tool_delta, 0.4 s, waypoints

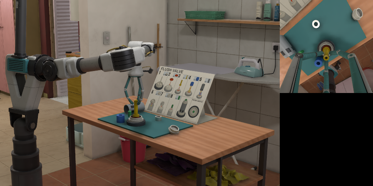R -22 538 2171, 1 100 0, -40 0 -92, 25, tips 0 -19 199, 16 9 200, -17 9 200. Base. Camera 671, 0 22 98, 100 0 0

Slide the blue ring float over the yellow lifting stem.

R494497480499500500523t500486500i513508500m488507500 B500500500
